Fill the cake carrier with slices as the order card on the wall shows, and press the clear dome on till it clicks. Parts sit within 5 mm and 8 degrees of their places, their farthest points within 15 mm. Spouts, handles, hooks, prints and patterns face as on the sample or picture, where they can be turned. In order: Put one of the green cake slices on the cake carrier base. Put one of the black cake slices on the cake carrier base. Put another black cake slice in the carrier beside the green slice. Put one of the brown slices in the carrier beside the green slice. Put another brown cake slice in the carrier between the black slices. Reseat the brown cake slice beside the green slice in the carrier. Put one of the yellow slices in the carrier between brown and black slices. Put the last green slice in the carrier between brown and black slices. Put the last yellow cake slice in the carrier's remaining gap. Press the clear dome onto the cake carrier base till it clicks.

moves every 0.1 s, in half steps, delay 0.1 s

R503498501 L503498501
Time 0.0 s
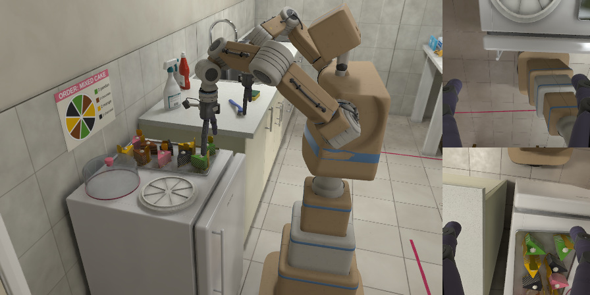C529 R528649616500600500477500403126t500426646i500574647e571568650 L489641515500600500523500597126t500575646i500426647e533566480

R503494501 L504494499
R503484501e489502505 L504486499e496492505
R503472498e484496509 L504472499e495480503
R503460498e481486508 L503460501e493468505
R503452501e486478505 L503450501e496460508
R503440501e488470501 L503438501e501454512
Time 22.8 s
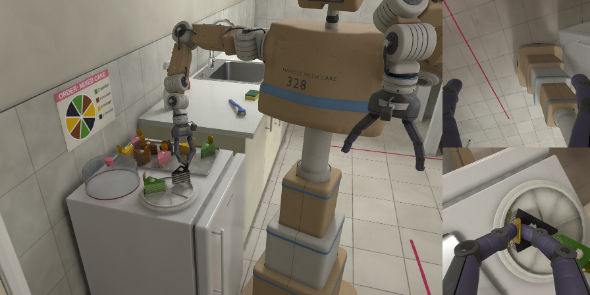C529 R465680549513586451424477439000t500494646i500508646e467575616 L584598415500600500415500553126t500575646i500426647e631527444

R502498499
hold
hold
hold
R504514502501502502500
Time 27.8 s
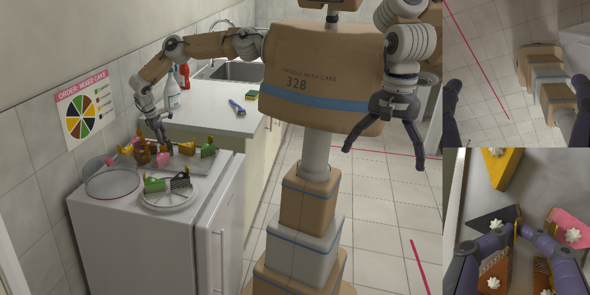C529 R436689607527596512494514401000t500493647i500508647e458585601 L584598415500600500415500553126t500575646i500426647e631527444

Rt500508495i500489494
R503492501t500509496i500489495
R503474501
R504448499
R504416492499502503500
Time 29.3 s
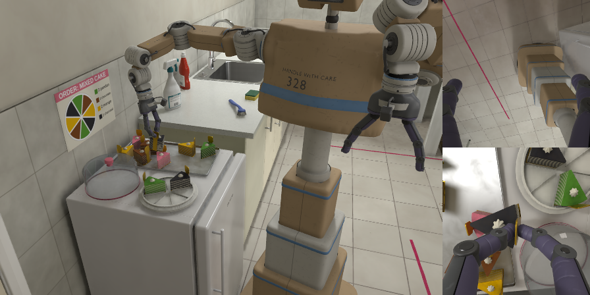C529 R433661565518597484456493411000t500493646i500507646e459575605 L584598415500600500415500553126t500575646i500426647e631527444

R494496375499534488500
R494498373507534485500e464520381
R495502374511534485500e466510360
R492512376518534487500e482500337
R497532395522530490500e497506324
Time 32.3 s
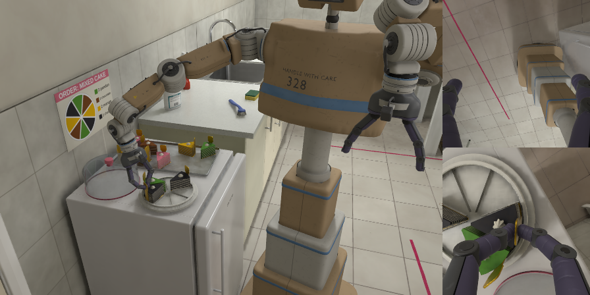C529 R430687520527596490423515439000t500493646i500507646e459593546 L584598415500600500415500553126t500575646i500426647e631527444

hold
hold
R507494503
hold
Rt500505498i500493497
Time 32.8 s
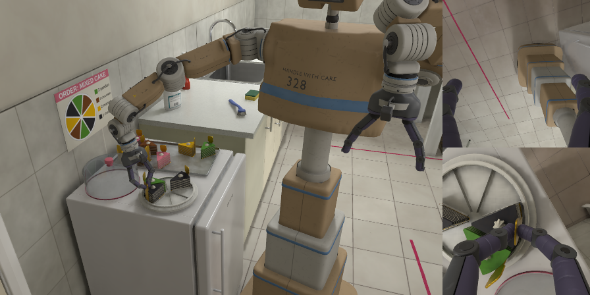C529 R430687520527596490423515439000t500493646i500507646e458593547 L584598415500600500415500553126t500575646i500426647e631527444

Rt500501499i500498499
Rt500498500i500502500
Rt500498500i500502500
Ri500502500
Rt500499500
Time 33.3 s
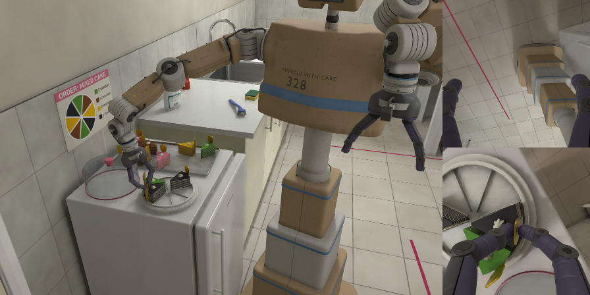C529 R430687520527596490423515439002t500491646i500510646e458593547 L584598415500600500415500553126t500575646i500426647e631527444

R507488503t500494500i500504500
R507468503i500504500
R504448509498496501500i500504500
R500436532497484502500t500498500i500503501
R495436559493468507500
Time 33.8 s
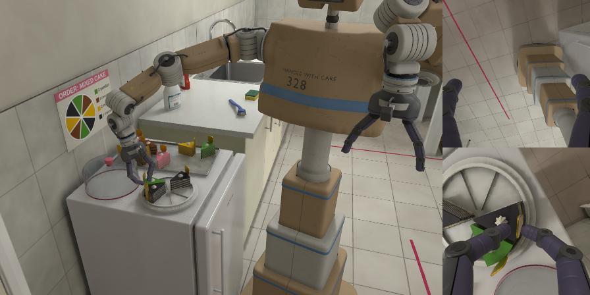C529 R430679522526596490425514435012t500485646i500514646e455586554 L584598415500600500415500553126t500575646i500426647e631526444

R489448593489448512500
R483462616489436515500
R482476625489430515500
R477484628490426514500
R477492628490424514500
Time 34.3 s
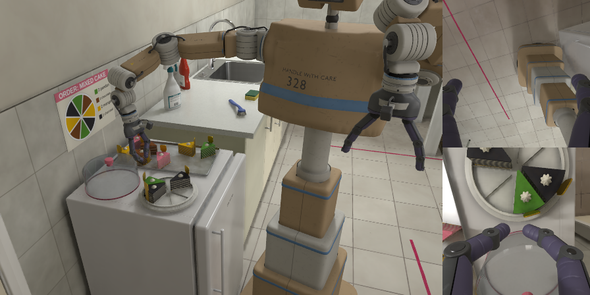C529 R424670550519598493469499405014t500484646i500515647e452577582 L584598415500600500415500553126t500575646i500426647e631527444

R477496625493426515500
R479496627493426515500
R477498628496426515500
R477500628497426514500
R476504626497426514500
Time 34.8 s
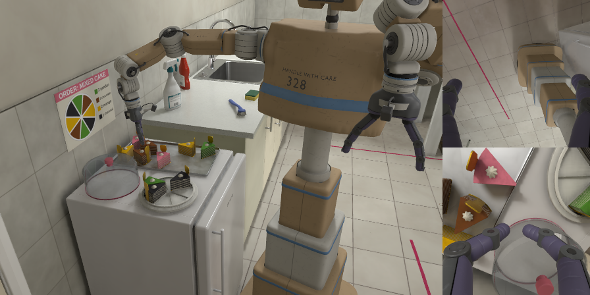C529 R418671580511599496528493404014t500484646i500515647e456576596 L584598415500600500415500553126t500575646i500426647e631527444

R476508624499428513500
R476512626501426512500
R476520624501428512500
R478526612504434512500
R485532584504452509500
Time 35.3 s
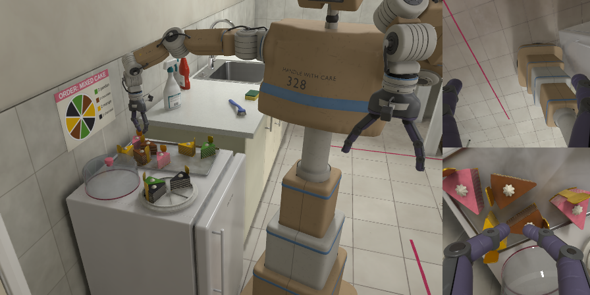C529 R410675612503600499579497439014t500484646i500515647e458579602 L584598415500600500415500553126t500575646i500426647e631527444

R493528546502472506500e500528493
R501516519499486503500
R505504507
hold
hold
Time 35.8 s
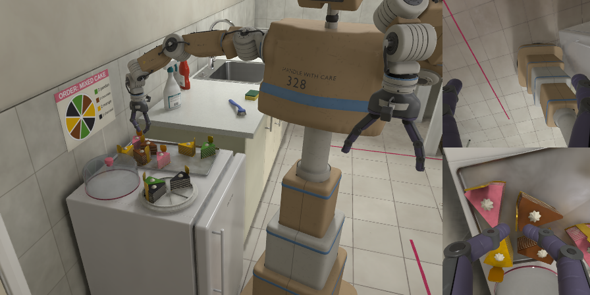C529 R408680621500600500589500455014t500484646i500515647e459583602 L584598415500600500415500553126t500575646i500426647e631527443

hold
hold
R502498499
R501498497
hold
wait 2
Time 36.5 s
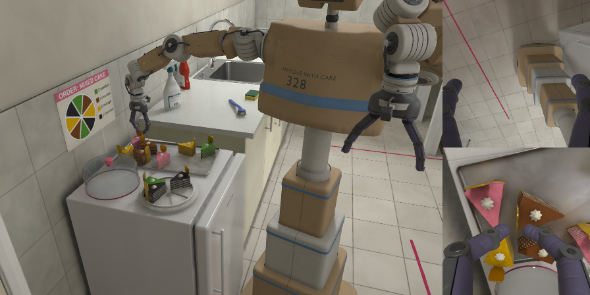C529 R408681620500600500589500455014t500484646i500515647e459584601 L584598415500600500415500553126t500575646i500426647e631527443

R504506499
R506520498501500502500
R506530498
R504532499t500505500i500495500
R504524499
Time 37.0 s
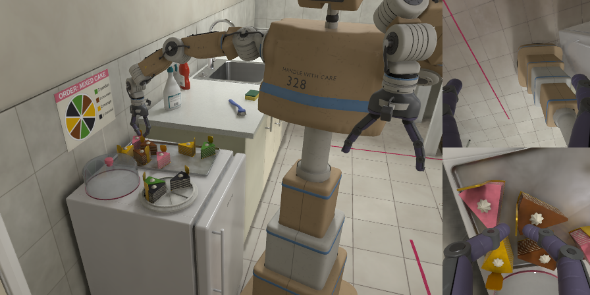C529 R408685620499600501589501455014t500485646i500515647e459586601 L584598415500600500415500553126t500575646i500426647e631527443

R506514501t500505500i500494500
Rt500505500i500494500
R503498501t500505500i500494500
Rt500505500i500495500
Rt500502499i500495498
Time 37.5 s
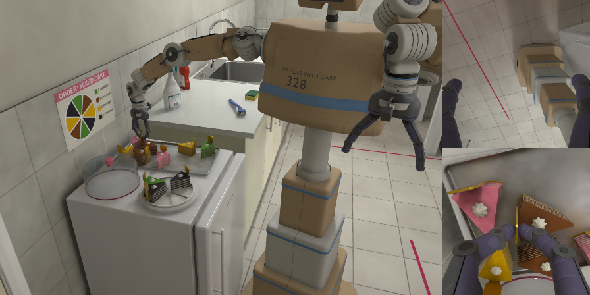C529 R408689620499600501589501455000t500492646i500508648e459589600 L584598415500600500415500553126t500575646i500426647e631527443

Rt500504497i500490495
Rt500508495i500486492
R504492499
R503472501t500509496i500488494
R504446499
R509416484500504500500
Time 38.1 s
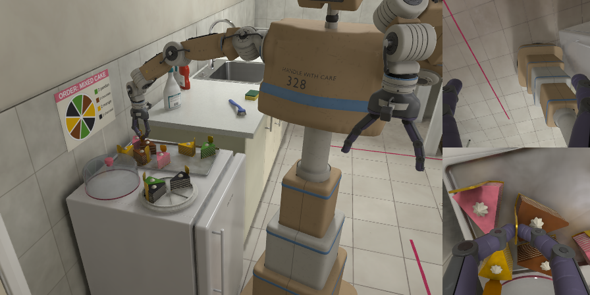C529 R408687620499600501589501455000t500493645i500506646e459588600 L584598415500600500415500553126t500575646i500426647e631527443

R518396466499506496500
R531400437495512489500
R542414410493516486500
R547436389493518486500
R548452379490520485500
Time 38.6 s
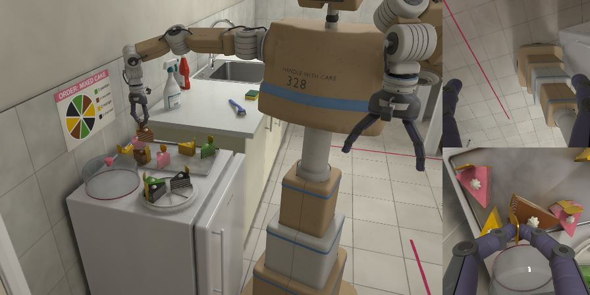C529 R413664606504600497585495447000t500493645i500507646e461575609 L584598415500600500415500553126t500575646i500426647e631527443

R550474375490522485500
R549488374490524485500
R550502373487524485500
R550512373485524486500
R549524378490522490500
